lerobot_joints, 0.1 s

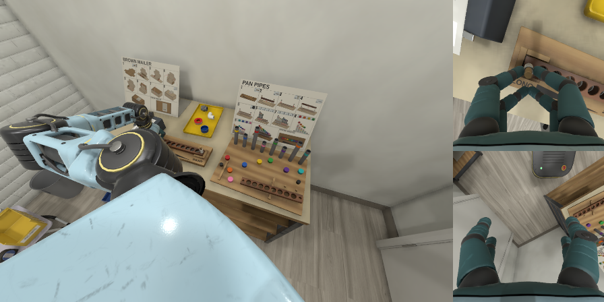R joints -13 123 35 120 128 -90 -46, 364 -262 407, 0 0 -100, 0 100 0, 112, tips 19 -66 131, 19 66 131, -19 66 131, -19 -66 131. L joints 100 130 -123 86 -99 54 -76, 132 695 66, 11 15 -98, 80 -60 -1, 10, tips 19 13 131, 19 -13 131, -19 -6 128, -19 6 128. Torso joints 730. Base. Head 52 53. Camera 97 60 662, 37 48 -80, 79 -61 0
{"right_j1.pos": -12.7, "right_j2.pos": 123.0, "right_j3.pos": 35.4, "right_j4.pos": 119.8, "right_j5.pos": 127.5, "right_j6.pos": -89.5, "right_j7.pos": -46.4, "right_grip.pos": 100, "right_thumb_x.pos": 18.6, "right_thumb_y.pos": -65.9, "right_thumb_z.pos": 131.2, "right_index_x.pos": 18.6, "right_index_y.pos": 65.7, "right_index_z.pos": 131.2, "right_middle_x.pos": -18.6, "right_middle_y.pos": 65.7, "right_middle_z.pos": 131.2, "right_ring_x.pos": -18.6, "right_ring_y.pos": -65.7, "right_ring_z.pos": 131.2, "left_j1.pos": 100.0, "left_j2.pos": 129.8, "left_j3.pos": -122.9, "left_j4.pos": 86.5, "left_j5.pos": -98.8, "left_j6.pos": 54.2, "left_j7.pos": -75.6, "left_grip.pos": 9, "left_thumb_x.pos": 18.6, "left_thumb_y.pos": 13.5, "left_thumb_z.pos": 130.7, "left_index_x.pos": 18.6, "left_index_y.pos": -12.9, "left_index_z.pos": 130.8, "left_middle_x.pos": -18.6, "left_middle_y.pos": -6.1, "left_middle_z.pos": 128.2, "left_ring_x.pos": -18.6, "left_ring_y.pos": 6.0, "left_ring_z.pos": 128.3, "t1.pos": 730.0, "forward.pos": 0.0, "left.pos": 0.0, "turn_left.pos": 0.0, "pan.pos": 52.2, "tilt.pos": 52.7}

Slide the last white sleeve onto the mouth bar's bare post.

{"right_j1.pos": -12.7, "right_j2.pos": 123.0, "right_j3.pos": 35.4, "right_j4.pos": 119.8, "right_j5.pos": 127.5, "right_j6.pos": -89.5, "right_j7.pos": -46.4, "right_grip.pos": 100, "right_thumb_x.pos": 18.6, "right_thumb_y.pos": -65.8, "right_thumb_z.pos": 131.2, "right_index_x.pos": 18.6, "right_index_y.pos": 65.7, "right_index_z.pos": 131.2, "right_middle_x.pos": -18.6, "right_middle_y.pos": 65.7, "right_middle_z.pos": 131.2, "right_ring_x.pos": -18.6, "right_ring_y.pos": -65.7, "right_ring_z.pos": 131.2, "left_j1.pos": 100.0, "left_j2.pos": 129.8, "left_j3.pos": -123.3, "left_j4.pos": 86.6, "left_j5.pos": -98.9, "left_j6.pos": 53.9, "left_j7.pos": -75.4, "left_grip.pos": 0, "left_thumb_x.pos": 18.6, "left_thumb_y.pos": 4.0, "left_thumb_z.pos": 126.8, "left_index_x.pos": 18.6, "left_index_y.pos": 2.6, "left_index_z.pos": 124.3, "left_middle_x.pos": -18.6, "left_middle_y.pos": 0.4, "left_middle_z.pos": 125.4, "left_ring_x.pos": -18.6, "left_ring_y.pos": -0.6, "left_ring_z.pos": 125.4, "t1.pos": 730.0, "forward.pos": -0.1, "left.pos": 0.0, "turn_left.pos": 0.0, "pan.pos": 52.1, "tilt.pos": 52.7}
